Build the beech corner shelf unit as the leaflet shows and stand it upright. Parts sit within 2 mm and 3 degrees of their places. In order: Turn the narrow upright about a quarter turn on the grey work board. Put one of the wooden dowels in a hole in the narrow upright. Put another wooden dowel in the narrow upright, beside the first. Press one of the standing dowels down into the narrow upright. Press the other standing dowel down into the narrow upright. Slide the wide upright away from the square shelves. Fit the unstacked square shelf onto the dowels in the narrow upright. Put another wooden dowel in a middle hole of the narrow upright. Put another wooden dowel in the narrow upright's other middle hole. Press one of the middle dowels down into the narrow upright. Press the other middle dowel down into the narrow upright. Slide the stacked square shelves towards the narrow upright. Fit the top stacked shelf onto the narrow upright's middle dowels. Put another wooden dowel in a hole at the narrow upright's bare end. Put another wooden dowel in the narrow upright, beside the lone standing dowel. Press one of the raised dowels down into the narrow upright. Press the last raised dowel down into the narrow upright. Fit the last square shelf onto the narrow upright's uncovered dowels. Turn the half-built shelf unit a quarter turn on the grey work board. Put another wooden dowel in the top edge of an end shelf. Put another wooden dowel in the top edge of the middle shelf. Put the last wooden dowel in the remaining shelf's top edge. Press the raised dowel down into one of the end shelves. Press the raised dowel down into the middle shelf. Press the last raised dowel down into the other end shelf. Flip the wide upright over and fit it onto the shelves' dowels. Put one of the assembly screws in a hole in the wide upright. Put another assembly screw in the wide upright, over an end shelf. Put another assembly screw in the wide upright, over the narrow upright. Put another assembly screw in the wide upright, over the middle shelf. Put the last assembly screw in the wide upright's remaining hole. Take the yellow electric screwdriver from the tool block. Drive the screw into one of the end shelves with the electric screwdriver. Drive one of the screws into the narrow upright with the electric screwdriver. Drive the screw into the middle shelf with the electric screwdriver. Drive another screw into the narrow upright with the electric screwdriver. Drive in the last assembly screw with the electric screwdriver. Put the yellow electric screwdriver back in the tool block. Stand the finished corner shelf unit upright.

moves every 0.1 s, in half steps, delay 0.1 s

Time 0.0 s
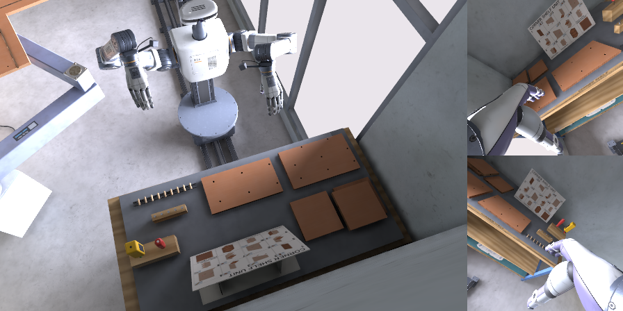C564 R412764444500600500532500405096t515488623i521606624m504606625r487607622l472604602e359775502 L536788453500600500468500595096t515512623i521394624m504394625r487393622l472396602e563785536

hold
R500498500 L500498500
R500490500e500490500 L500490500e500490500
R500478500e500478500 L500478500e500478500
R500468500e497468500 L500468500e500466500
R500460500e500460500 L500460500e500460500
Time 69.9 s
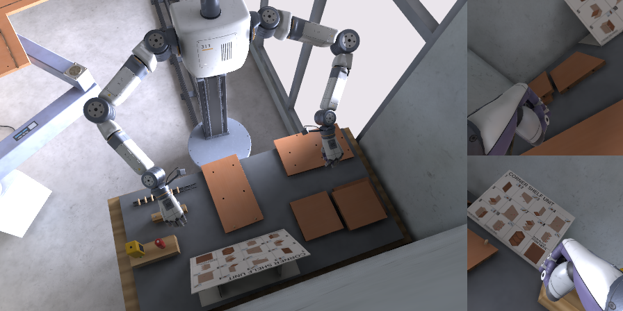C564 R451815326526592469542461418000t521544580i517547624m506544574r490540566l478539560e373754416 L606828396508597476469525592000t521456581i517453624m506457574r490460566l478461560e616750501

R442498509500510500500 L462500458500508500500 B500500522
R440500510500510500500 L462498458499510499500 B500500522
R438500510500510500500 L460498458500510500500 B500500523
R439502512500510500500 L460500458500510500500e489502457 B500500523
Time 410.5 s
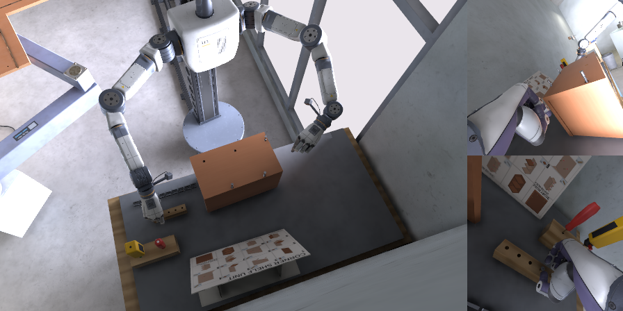C564 R423834339500600500532500405008t517531606i518564608m507543574r490540566l479539559e379765433 L564797399457583464553555565000t521456580i518452625m506456574r490460566l478462559e584748505

R499516501
R500510500
R500506500
R500504500
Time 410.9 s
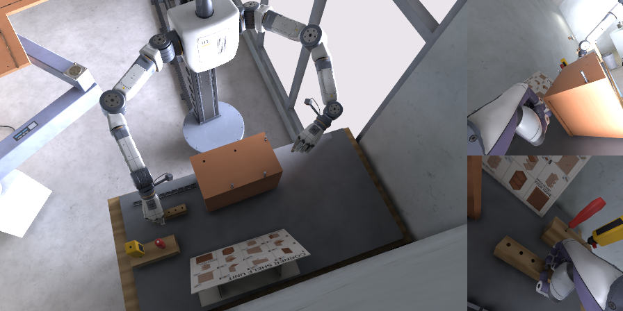C564 R423836339500600500532500405007t517531606i518563607m507543574r490540566l479539559e379766433 L564797399457583464553555565000t521456580i518452625m506456574r490460566l477462559e584748505

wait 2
Rt500504501i500496501
hold
Rt500504500i500496500
Ri500495500
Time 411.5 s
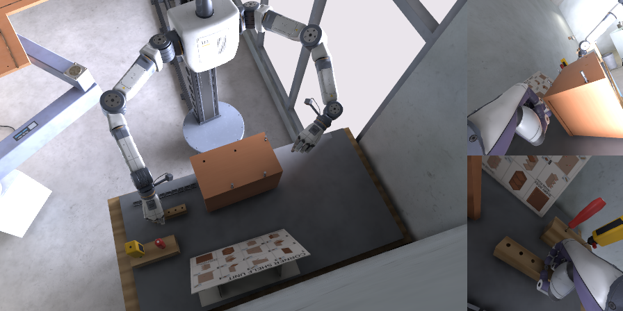C564 R423836339500600500532500405002t517534607i518560608m507543574r490540566l479539559e379766433 L564797399457583464553555565000t521456580i518452625m506456574r490460566l477462559e584748505

Rt500502500
Rt500497500i500496500
Rt500499499i500500499
Rm500500498r500500499l500500499
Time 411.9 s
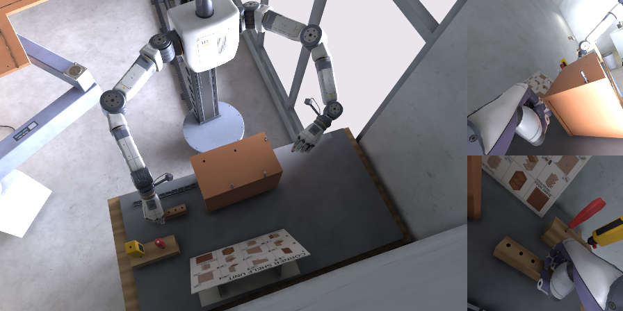C564 R423836339500600500532500405002t517533606i519557607m507543574r490540566l479539559e379766433 L564797399457583464553555565000t521456580i518452625m506456574r490460566l478462559e584748505

R500500500i500499500r500501498l500500498
R500490500t500501500m500500497
R500482500r500501498
R500474500l500500499
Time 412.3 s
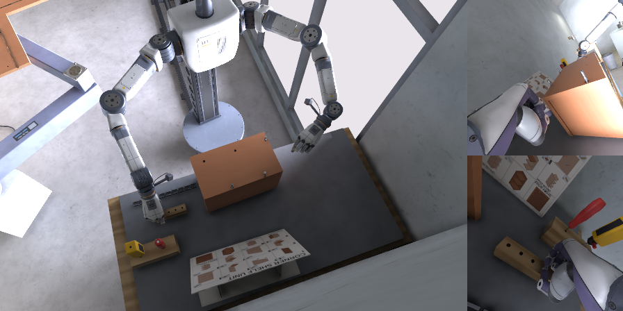C564 R423835339499600500532500405001t517534606i518557608m507543571r490541564l479539557e379765433 L564797399457583464553555565000t521456580i518452625m506456574r490460566l478462559e584748505

R500468500t500502500
R500464500
R500458500e496478504
R500452500i500498499
